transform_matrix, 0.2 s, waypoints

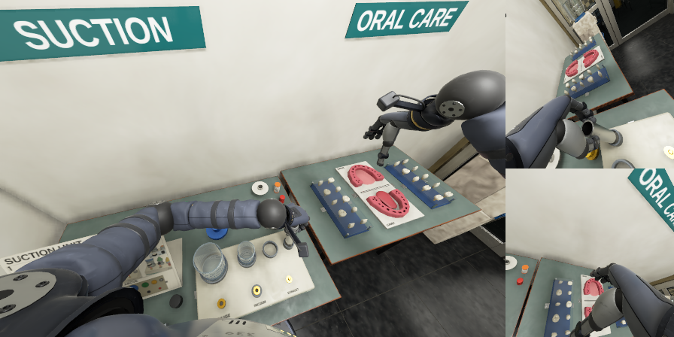R 563 -258 1228, 0 1 -100, 100 1 0, 96, tips 15 -12 123, 21 106 124, 4 106 125, -13 107 122, -28 104 102. L 395 -79 968, 0 0 -100, -67 74 0, 22, tips 15 -27 124, 24 -63 125, 6 -64 125, -10 -43 56, -22 -42 51. Base. Camera 129 15 1540, 67 13 -73, 19 -98 0
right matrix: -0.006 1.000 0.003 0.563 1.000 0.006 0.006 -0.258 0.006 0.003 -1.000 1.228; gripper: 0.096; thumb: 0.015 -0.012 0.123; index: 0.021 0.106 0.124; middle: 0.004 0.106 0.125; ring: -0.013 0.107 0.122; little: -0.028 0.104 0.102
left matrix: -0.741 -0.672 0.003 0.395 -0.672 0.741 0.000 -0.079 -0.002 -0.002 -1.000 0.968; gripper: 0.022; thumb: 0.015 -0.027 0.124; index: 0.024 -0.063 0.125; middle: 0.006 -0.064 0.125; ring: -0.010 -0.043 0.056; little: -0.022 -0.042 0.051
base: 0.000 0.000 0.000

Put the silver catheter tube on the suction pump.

left matrix: -0.741 -0.672 0.002 0.395 -0.672 0.741 0.000 -0.081 -0.002 -0.002 -1.000 0.962; gripper: 0.007; thumb: 0.016 -0.044 0.119; index: 0.023 -0.057 0.123; middle: 0.006 -0.054 0.121; little: -0.021 -0.042 0.051
